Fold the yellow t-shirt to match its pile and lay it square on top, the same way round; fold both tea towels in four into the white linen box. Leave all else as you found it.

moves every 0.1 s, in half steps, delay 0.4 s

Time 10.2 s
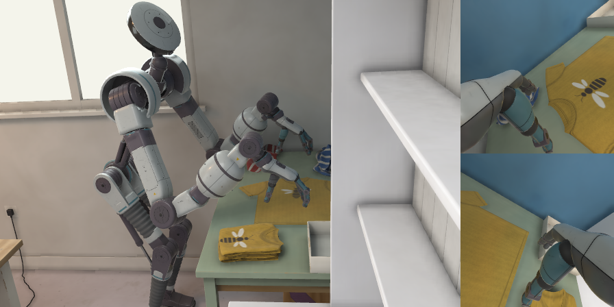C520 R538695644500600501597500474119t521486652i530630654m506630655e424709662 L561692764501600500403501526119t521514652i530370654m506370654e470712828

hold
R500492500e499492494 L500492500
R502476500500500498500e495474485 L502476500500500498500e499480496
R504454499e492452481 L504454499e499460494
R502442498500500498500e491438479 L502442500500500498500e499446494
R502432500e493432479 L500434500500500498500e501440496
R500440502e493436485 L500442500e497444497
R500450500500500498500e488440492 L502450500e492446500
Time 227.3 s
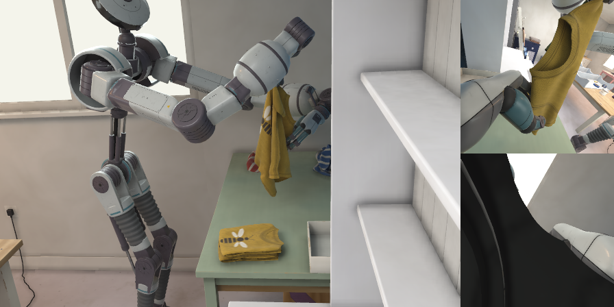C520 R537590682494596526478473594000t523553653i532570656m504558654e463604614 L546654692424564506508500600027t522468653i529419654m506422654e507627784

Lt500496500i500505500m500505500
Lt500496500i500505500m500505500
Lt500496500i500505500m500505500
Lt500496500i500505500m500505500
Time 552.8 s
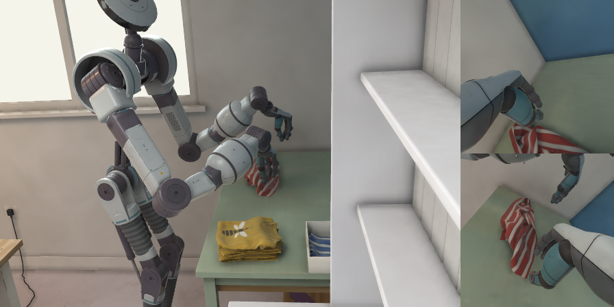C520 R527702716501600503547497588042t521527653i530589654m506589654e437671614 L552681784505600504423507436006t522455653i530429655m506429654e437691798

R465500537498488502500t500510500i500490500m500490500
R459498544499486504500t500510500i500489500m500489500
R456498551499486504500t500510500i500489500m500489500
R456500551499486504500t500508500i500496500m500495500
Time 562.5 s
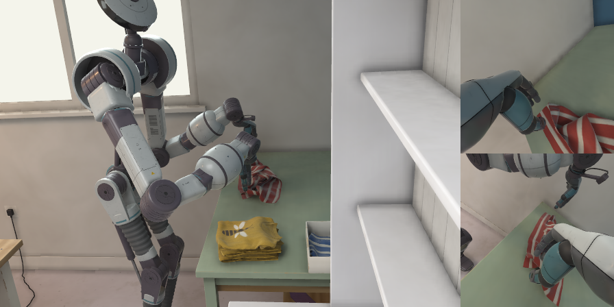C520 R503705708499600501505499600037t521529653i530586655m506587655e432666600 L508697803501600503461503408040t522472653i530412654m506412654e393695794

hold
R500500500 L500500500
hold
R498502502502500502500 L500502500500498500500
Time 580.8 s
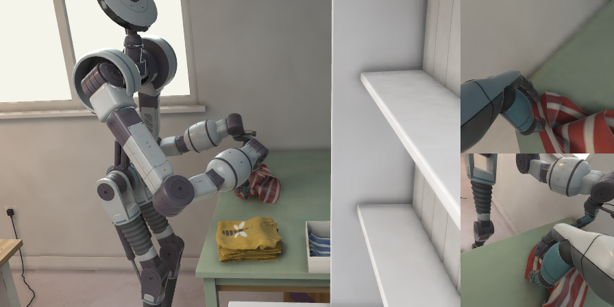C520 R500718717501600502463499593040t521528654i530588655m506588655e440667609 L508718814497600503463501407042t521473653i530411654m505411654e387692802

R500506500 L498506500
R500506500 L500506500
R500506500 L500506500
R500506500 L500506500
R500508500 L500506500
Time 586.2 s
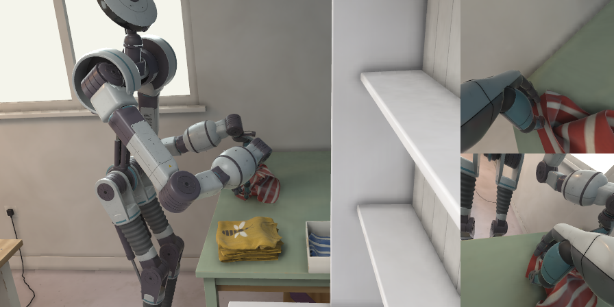C520 R498719716501600501442500582040t521528653i530588655m506589654e445665612 L507720815498600501464500407033t521468654i530414654m506415654e386692801

Ri500502500 Lt500496500i500505500m500505500
Rt501500500 L500508498t500497500i500505500m500505500
Lt500497500i500505500m500505500
Lt500497500i500505500m500505500
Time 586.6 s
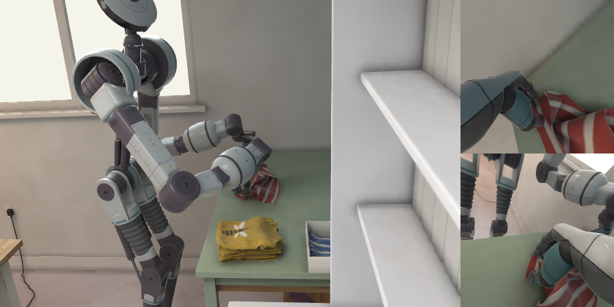C520 R498719716501600501442500582040t521528653i530587655m506588654e445665612 L507720815498600501464500407023t521463653i530418655m506422654e386692801

Lt500496500i500505500m500505500
L500506500i500505500m500505500
Rm501500500 Lt500496500i500505500m500505500
Lt500496500i500506500m500505500
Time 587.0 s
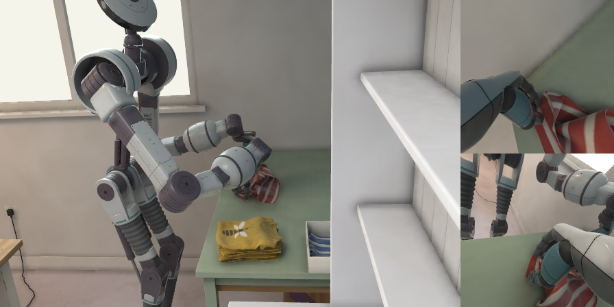C520 R498719716501600501442500582040t521528653i530588654m506588654e445665612 L507720815498600501464500407013t522459653i530423655m506428654e386692801

Lt500496500i500506500m500505500
Rm500500501 L502508498t500495500i500506500m500505500
Lt500495500i500506500
Lt500494500i500505500
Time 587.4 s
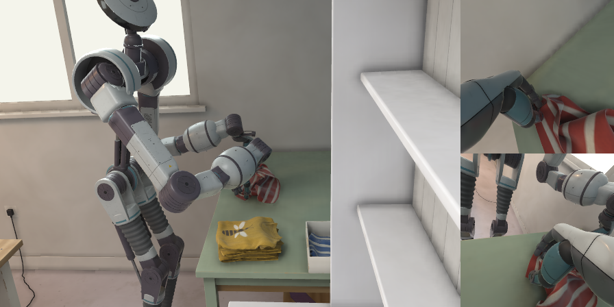C520 R498719716501600501442500582040t521528653i530588654m506588654e445665612 L507720815498600501464500407004t522455653i529429655m506434655e386692801

Ri500502501 L500508500t500494500i500501499
Rm499500501 L500506500t500493499i500504499m500501500
Lt501484494i500513495m501505497
Rm499500500 Lt503474489i499521492m501509496
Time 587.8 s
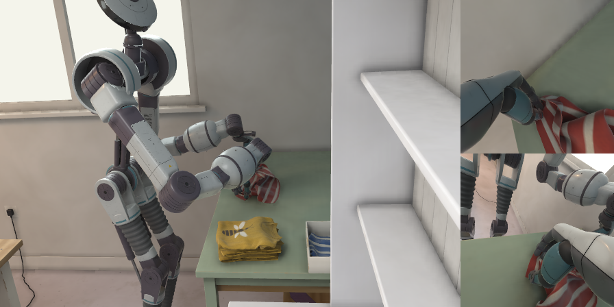C520 R498719716501600501442500582040t521528653i530588654m506588654e445665612 L507720814498600501464500407000t522452654i529435656m505439655e386692801

Lt504469485i498523489m501510494
Ri500502500m500501500 L500506502
Li497521490m501506496
L500506502
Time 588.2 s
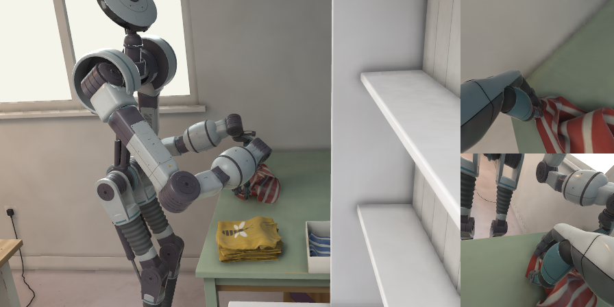C520 R498719716501600501442500582039t522528653i530588655m506588655e445665612 L507720814498600500464499407000t521448654i530438655m506441654e386692801

hold
L500508502
Rt499500500
hold
L500506502
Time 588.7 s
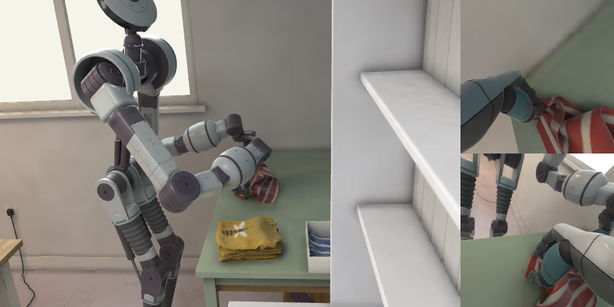C520 R498719716501600501442500582040t522528653i530588655m506588655e445665612 L507720814498600500464499407000t520447653i531438655m506443653e386692800

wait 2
L500508502
Rm501501500
L500506502
hold
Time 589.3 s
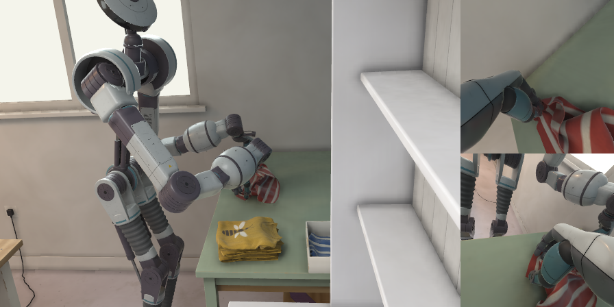C520 R498719716501600501442500582040t521528653i530588655m506588654e445665612 L507720814498600500463499407000t520447653i531438655m506443653e386692800

Rm500501500
L500508502
hold
Rt501500500
Ri501501501 L500506502
hold
Rm499500501
Ri500501500
Rm500499500
Rt499500500
hold
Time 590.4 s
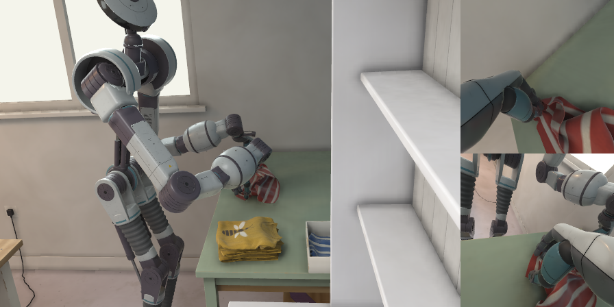C520 R498719716501600501442500582040t522528653i530588655m506589655e445665612 L507720814498600500463499407000t520447653i531438655m506443653e386692800

R502506498501502504500 L500504502502500502500
R503504497503504512500 L500500502
R508502498503510514500 L500496502
R509502502503520514500 L502490502
R509504502504530509500t501499500i500499500 L502484500
R509504502505536505500 L500482500t504471487
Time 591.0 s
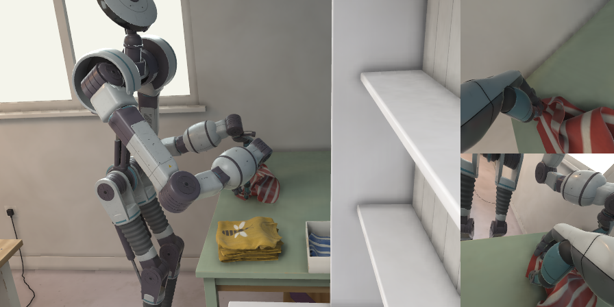C520 R498719716498600502443497582039t520528653i530589655m506588654e445665612 L507720814497600501463500407000t521446653i531438655m506443653e386692801

R509504502504540501500 L498482500
R509504502502540500500 L500482500
R509504502502538500500 L500484500
R508504500502538500500t501498501 L500486500
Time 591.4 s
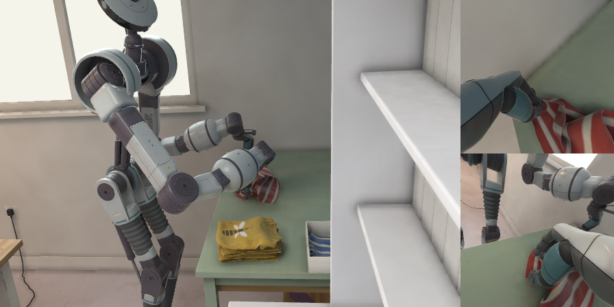C520 R500719717492600505460492591039t521529653i530588655m506588654e442667612 L508717814497600501463500407000t521446653i531437655m506443653e387692801

R506502501504536499500 L500490500t501502501i499498500m500493502
R506502499504532499500 L500490498t500502500m500492502
R504494499504522499500 Lt500502500i499498500m499493502
R502486498506512499500 L500496500t500500499i500502499m499497501
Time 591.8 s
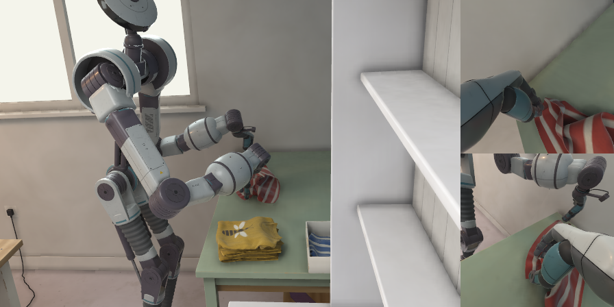C520 R502719717494600507487492599038t521529653i530588655m506588654e435670609 L507713815497600501464500407000t521446653i531437655m506443653e388692801

R500476500503502497500 Lt501496499i500503499
R498472500499494496500t499500500 Lt501498499i500502499m500501500
R495472503495482495500 Lt501498499
R490480502491472496500t499501500
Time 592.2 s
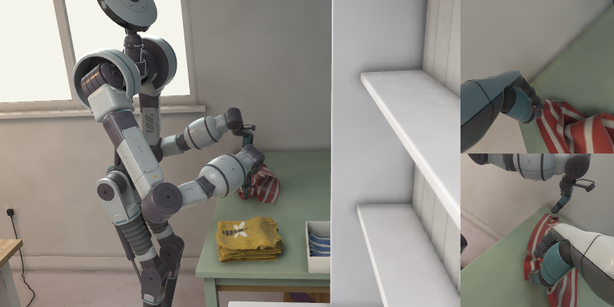C520 R503717717496599511503490599040t522527654i530588655m506588654e429672606 L507712814497600501463500407000t520449653i530434655m505436655e389693801

R492486502493468495500 Lt501497499i500502499m501501499
R494492499495472497500
R496498499498482498500
hold
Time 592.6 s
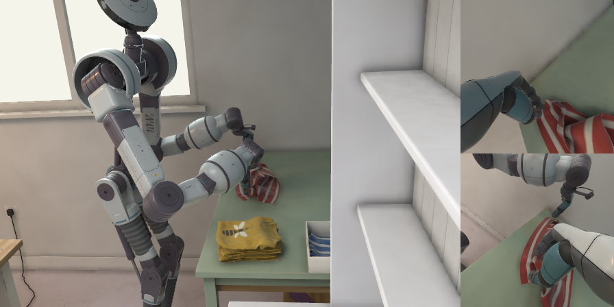C520 R502712717498600507491493599040t521527654i530588655m506588654e434669606 L507711814497600501464500407000t520449652i531435655m505436655e389693801

hold
R495502497498494500500 L498500498
R493502495498488500500 L495502497502502500500t501503501i500496501m500495501
R490502494498482500500 L493502495t501516501i501485501m500484501
